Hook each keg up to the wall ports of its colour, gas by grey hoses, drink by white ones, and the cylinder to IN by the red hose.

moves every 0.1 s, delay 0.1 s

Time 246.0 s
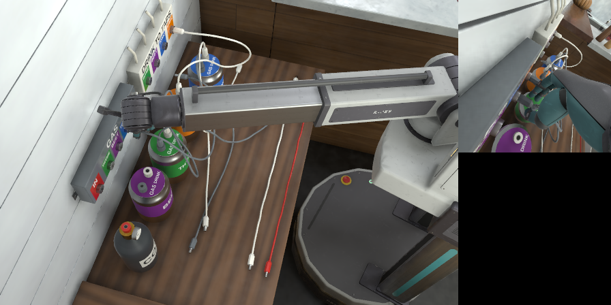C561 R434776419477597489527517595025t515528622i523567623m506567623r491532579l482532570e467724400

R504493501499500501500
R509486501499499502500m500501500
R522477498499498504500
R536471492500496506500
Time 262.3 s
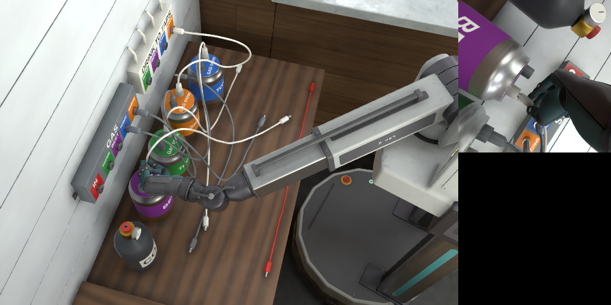C561 R437795401451510587413499451005t514535622i524558622m506551624r492528565l483531557e507779380

R499514500
R499515500
R500512501
R500510503
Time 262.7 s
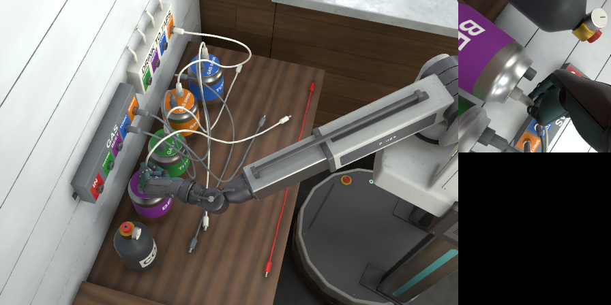C561 R436796400451509587413500451004t512537621i524559622m506551624r492528565l483531557e507780379

R500506504
R500503505
R500503506
hold
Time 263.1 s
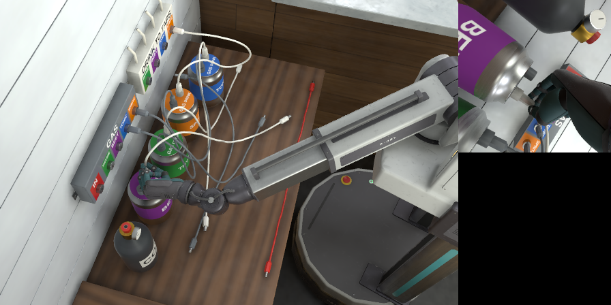C561 R436796400451510587413499451003t512537621i525559622m506550624r492528565l483531557e507780379

hold
hold
hold
R500502505t511545471
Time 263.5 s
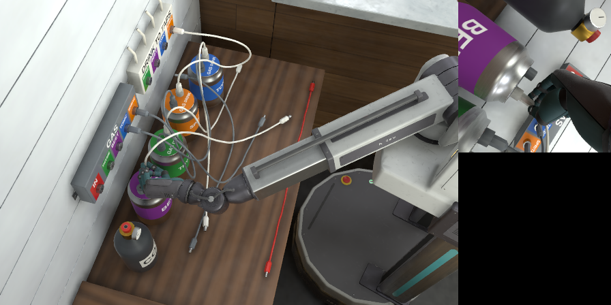C561 R436796400451510587413499451003t512537621i525559622m506550624r492528565l483531557e507779379

R500501505t508535481i496481493m498483488r500501502l500500502
R500501505t505512495i498495498m500504498r500499505l500500506
R500501505t503493500i499505500m500514499r499501509l499501512
R499500504t503490501i499506500m500516499l500501508
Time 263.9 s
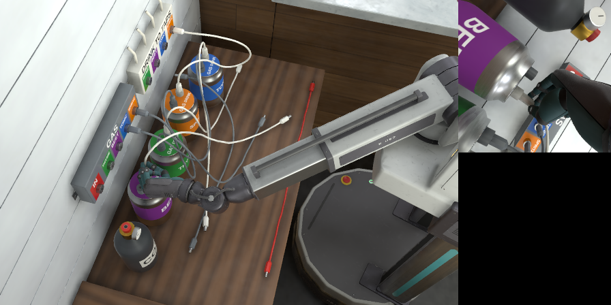C561 R436796400451511586413499451005t512538621i525563623m506555624r492528568l483531560e507779379

R499499504t504488502i499504501m500513499r500501505
Rt501494501i498501500m500505500r500501503l500501502
Rl500501502
Rm500498500r500502503l500501504
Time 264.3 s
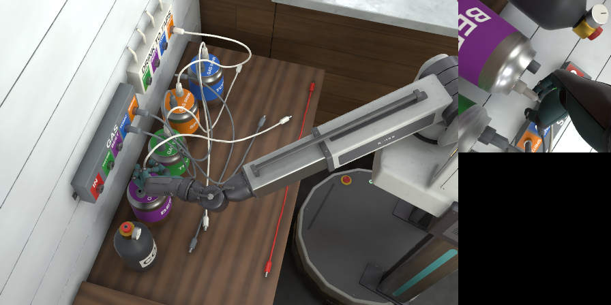C561 R436796401451511587413500451026t516528622i523569623m506568623r492530576l482532567e507779380

Ri500498500r500501502
hold
Ri500497500
Ri500496499l500500501
R501501501
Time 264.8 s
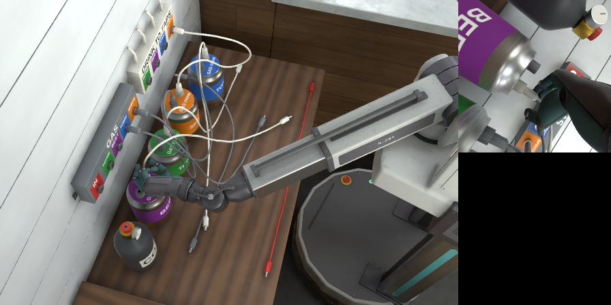C561 R436796401451511587413500451026t516528622i523570624m506567623r492531579l482532570e507779380

Ri500495499
Ri500494499
Ri500493499
Ri500491499
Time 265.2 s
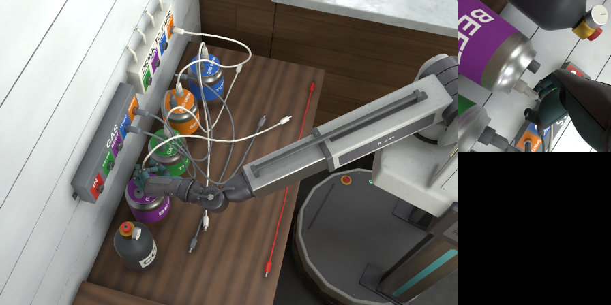C561 R436796401451511587413500451026t516528622i524571623m506567623r492531579l482532570e507779380

hold
Ri499489498
Ri499489498
Ri499489498
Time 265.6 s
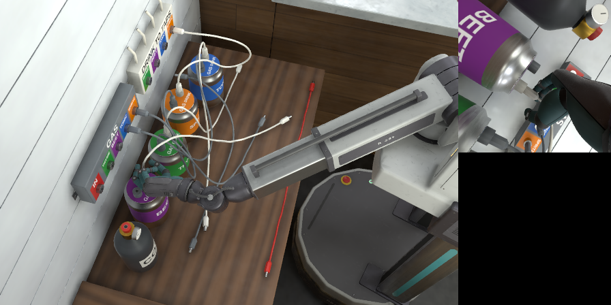C561 R436796401451511587413499451025t516528622i524569623m506567623r492531579l482532570e507779380

Ri499490498
hold
hold
hold
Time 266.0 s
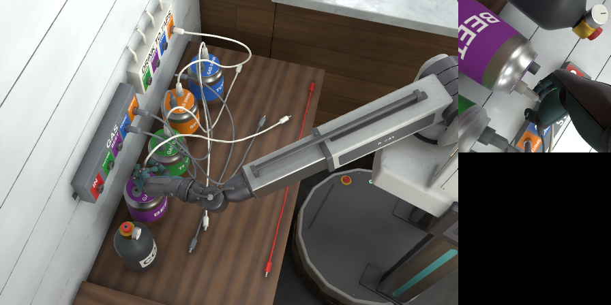C561 R436796401451511587413499451024t516528622i523566623m506567623r492531579l482532570e507779380

hold
hold
Ri500492499
hold
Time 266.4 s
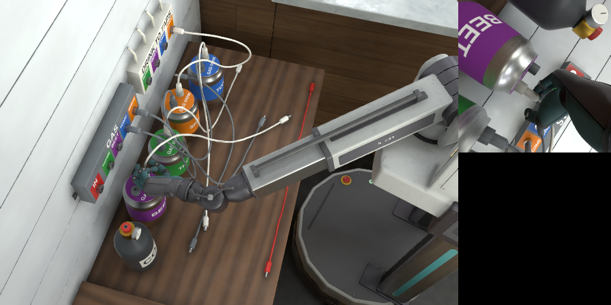C561 R436796401452511587413499451024t515528622i523566623m506567623r492531579l482532570e507779380

Ri500493499
hold
Ri499494499
Ri499495499
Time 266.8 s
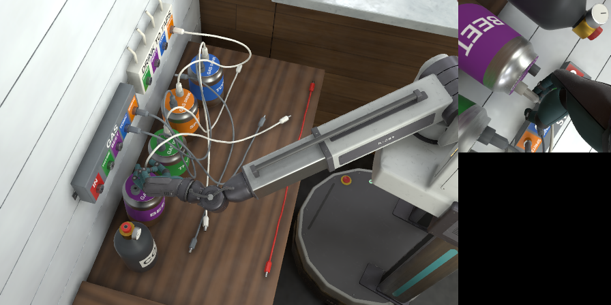C561 R436796401452511587413499451023t515528622i524565623m506567623r492531579l482532570e507779380

hold
hold
hold
Ri500495498
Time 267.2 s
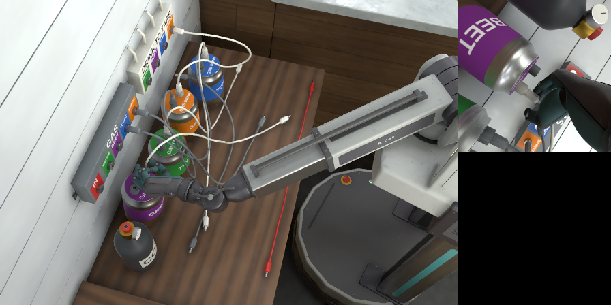C561 R436796401452511587413499451024t515528622i523565623m506567623r492531579l482532570e507779380

hold
hold
Ri500495499
hold
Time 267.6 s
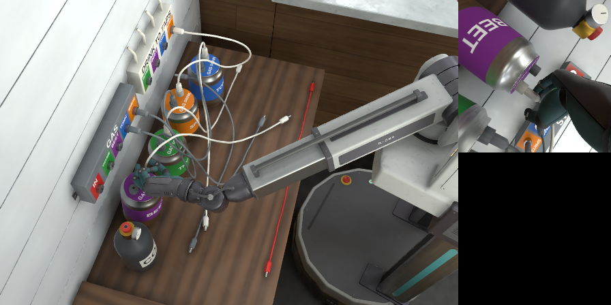C561 R436796401452511587413499451024t515528622i524566622m506567623r492531579l482532570e507779380

Ri500496499
Ri500495499
hold
hold
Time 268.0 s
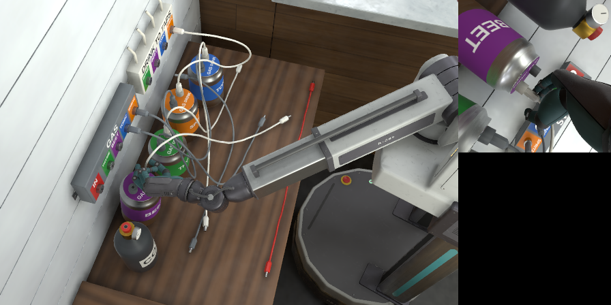C561 R436796401451511587413500451024t515528622i524567623m506567623r492531579l482532570e507779380

R501500501
Ri499494500
hold
hold
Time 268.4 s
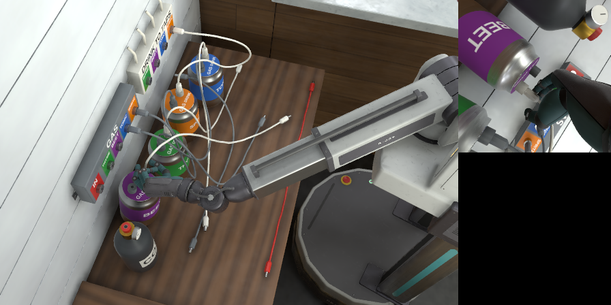C561 R436796401451511587413500451025t515528622i524568623m506567623r492531579l482532570e507779380

hold
hold
Ri499494498
hold
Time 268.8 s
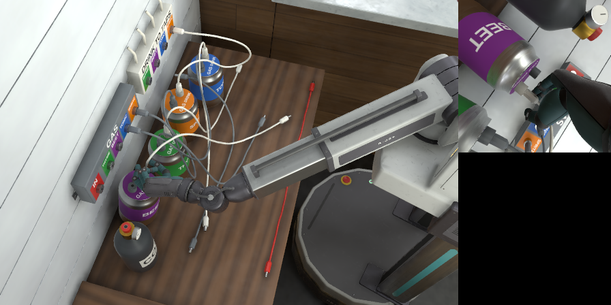C561 R436796401451511587413500451024t515528622i524566623m506567623r492531579l482532570e507779380

hold
Ri500495498
hold
Ri500496499
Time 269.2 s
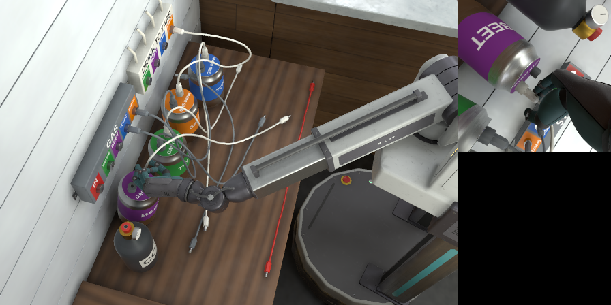C561 R436796401451511587413500451024t515528622i524565622m506567623r492531579l482532570e507779380

hold
hold
hold
Ri499495500
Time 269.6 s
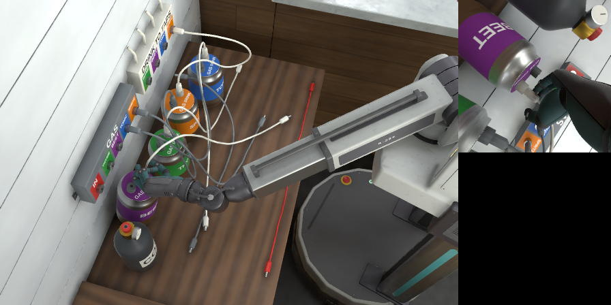C561 R436796401451511587413500451024t515528622i524566622m506567623r492531579l482532570e507779380

hold
hold
Ri500495499
hold
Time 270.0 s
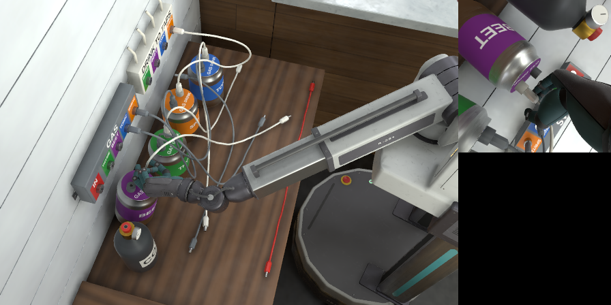C561 R436796401451511587413500451024t515528622i523567623m506567623r492531579l482532570e507779380

hold
hold
hold
hold
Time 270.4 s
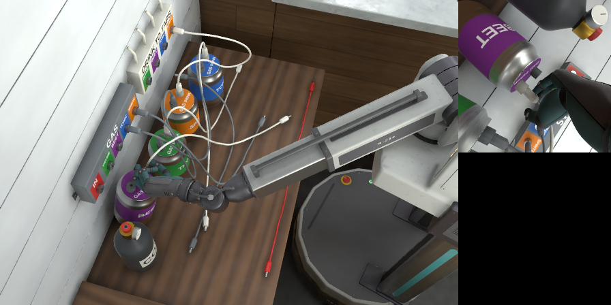C561 R436796401451511587413500451024t515528622i524566623m506567623r492531579l482532570e507779380

hold
hold
hold
hold
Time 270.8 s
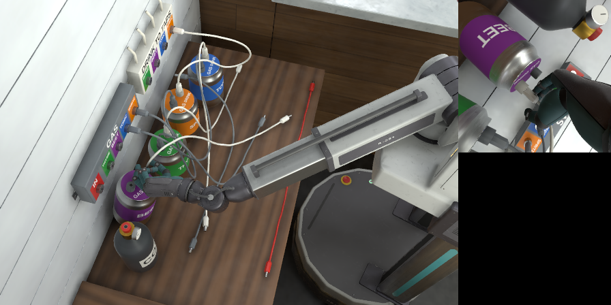C561 R436796401451511587413500451024t515528622i524566623m506567623r492531579l482532570e507779380

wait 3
Ri499497499
R500500501t500497500i499501500m500503500
R499500500
R498499499i500502500m500503500
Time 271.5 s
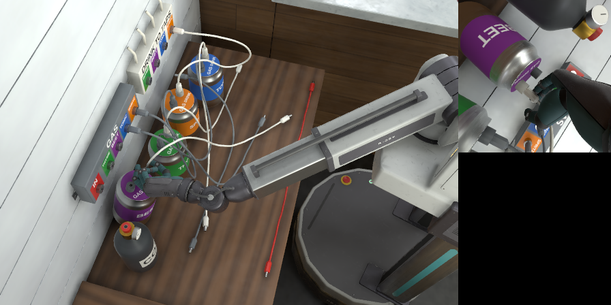C561 R436796401451511587413500451028t515526622i523568623m506569623r492531579l482532570e507779379

R497499499
R497499499
R497499499
R496499499i500499500
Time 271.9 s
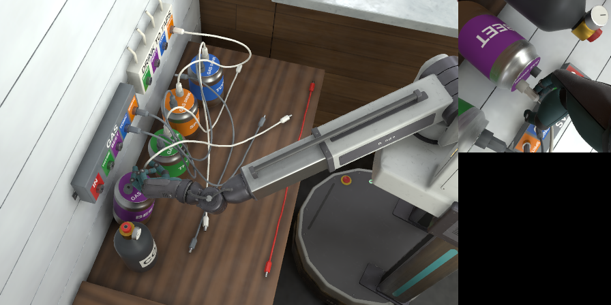C561 R435796400451511587413500451030t515525622i523570623m507570623r492531579l482532570e506779378

R496500498
R496500498
R496499498
R495499498
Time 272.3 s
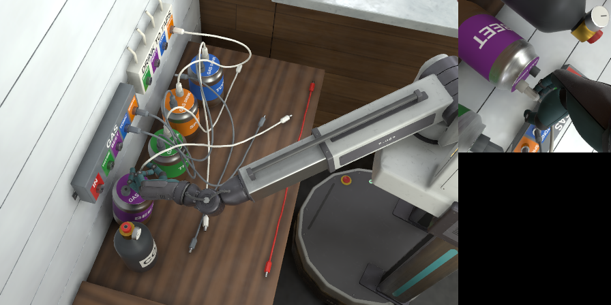C561 R433795398451511587413500451031t515525622i524571623m507570623r492531579l482532570e504779377

R496499498
R497499498i500497499
hold
hold
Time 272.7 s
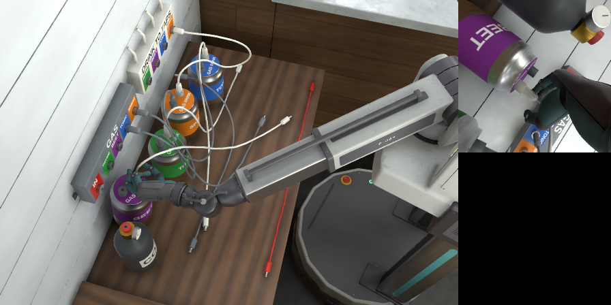C561 R432795397451511587413500451032t515525622i524573623m507570623r492531579l482532570e502778376

Ri500495499
Ri500493499
R501499501i500491499
Ri499489499
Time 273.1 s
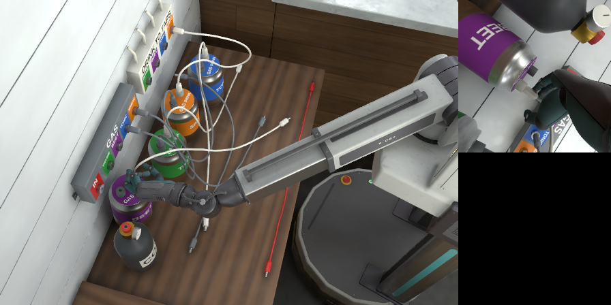C561 R431795397451511587413500451033t515525622i525576623m507570623r492531579l482532570e502778376

Ri499488499
Ri498486499
hold
Ri498490499
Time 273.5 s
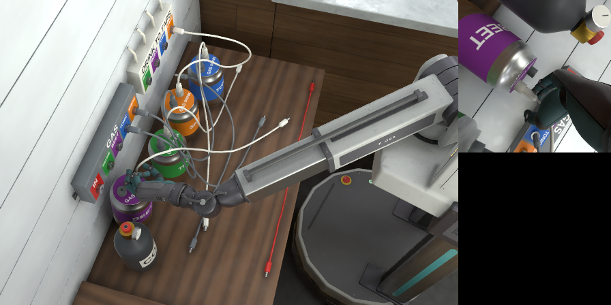C561 R431795397451511587413500451030t515525622i524570623m507570623r492531579l482532570e502778376

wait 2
Ri499493498
Ri500494498
R500499501i500495499
R498499500
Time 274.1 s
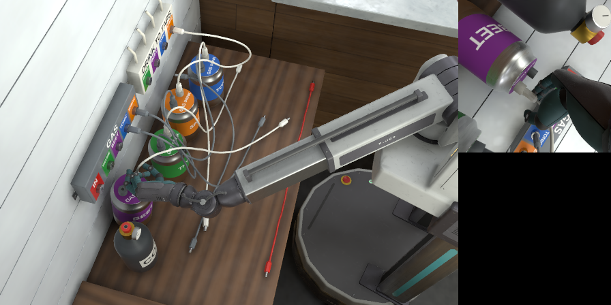C561 R431795397451511587413500451029t515525622i524568623m507570623r492531579l482532570e502778376

R497499500i499495499
R496499500i499495499
R496498500
R496498499
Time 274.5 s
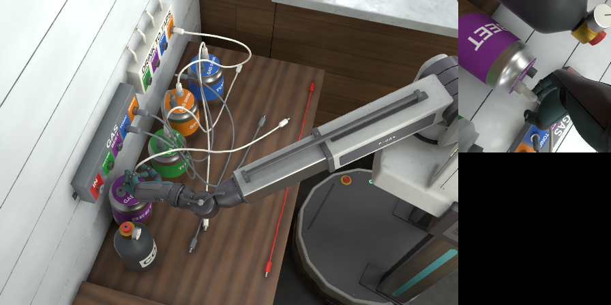C561 R429795397451511587413500451030t515525622i524569623m507570623r492531579l482532570e500778376

R496498499
R497498500
R497498500
hold
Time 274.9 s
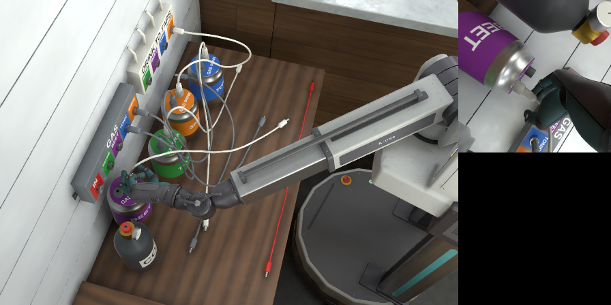C561 R428795396451511587413500451030t515525622i524570623m507570623r492531579l482532570e498778375

hold
hold
hold
hold
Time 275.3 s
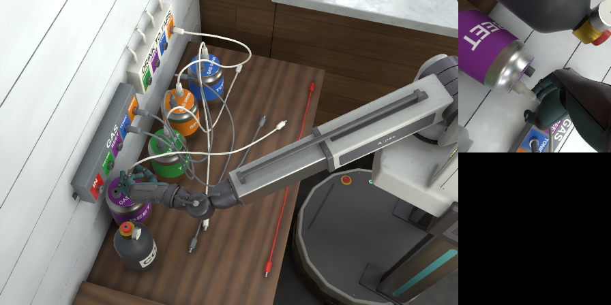C561 R427795396451511587413500451032t515525622i524572623m507570623r492531579l482532570e498778375

Ri499491499
Ri499489498
Ri498488498
Ri498487498
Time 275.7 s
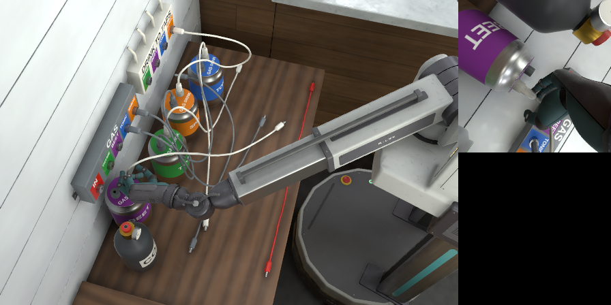C561 R427795396451511587413500451032t515525622i525573623m507570623r492531579l482532570e498778375

Ri498489498
hold
R502498500t500498500i499492498m500502500
R504494495500499500500t500494500i499496499m500506500
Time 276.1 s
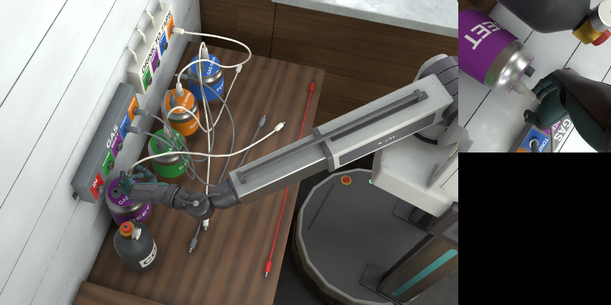C561 R427795396451511587413500451031t515525622i524572623m507570623r492531579l482532570e498778375

R507490490498499501500t500491500i499500499m500509500
R510487489489503505500t500489500i499505500m500511500
R510485490480507509500t500489500i499510501m500511500
R509485493475510510500t500488500i500516501m500511500
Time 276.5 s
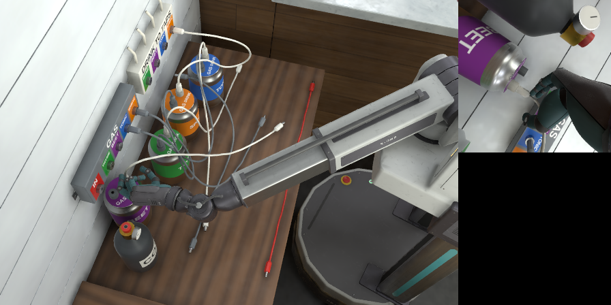C561 R430791392453517587412490454048t515515622i523575623m507581623r492531579l482532570e501774370

R509486496474511510500t500488500i501516499m500511500
R509487498474512511500t500488500i501514498m500511500
R510486499474512511500t500490500i501510498m500510500
R511486499475513511500m500506500
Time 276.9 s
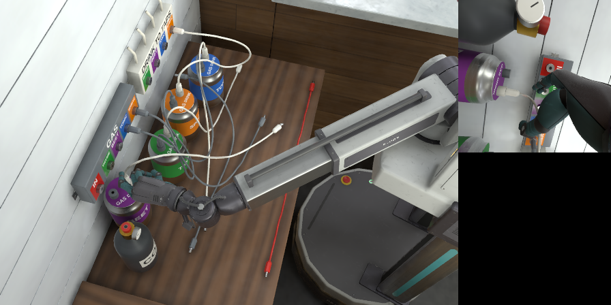C561 R434786389462543582410462478080t515500622i523594622m507595623r492531579l482532570e502765366

R512486500475513512500i500503499
R512485500475513512500
R512486501476514512500
R511486502476515511500
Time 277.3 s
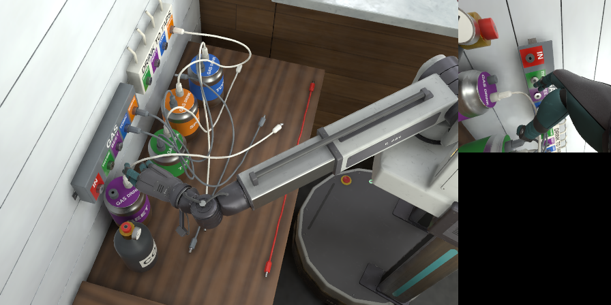C561 R440781388467565568417445512088t515496622i524598621m507599623r492531579l482532570e504757364

R511486503477515511500
R511485505477516512500
R512486506478517512500
R512486507479517512500
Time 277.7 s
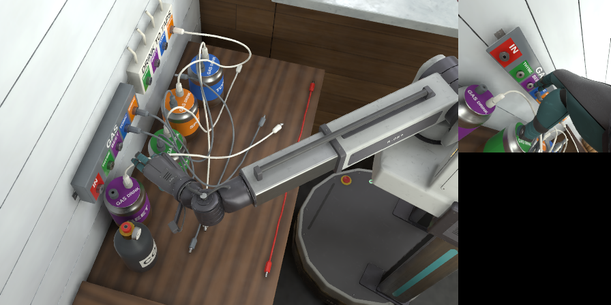C561 R445776388468580551435442550088t515496622i524598621m507599623r492531579l482532570e504747363

R512487507479518512500
R512486507479519512500
R512486507480519511500
R512486507480520511500
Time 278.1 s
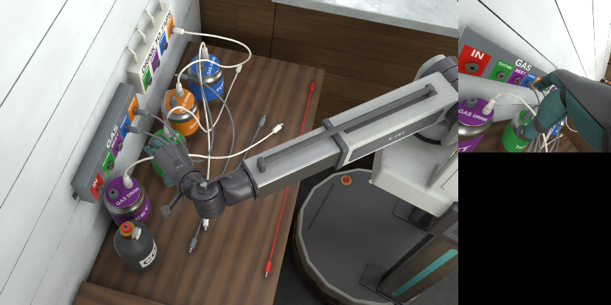C561 R450770390463587534463453580088t515496622i524598621m507599623r492531579l482532570e505738364

R512487507481521512500
R513487506482521511500
R513487506482521511500
R513486506483523511500
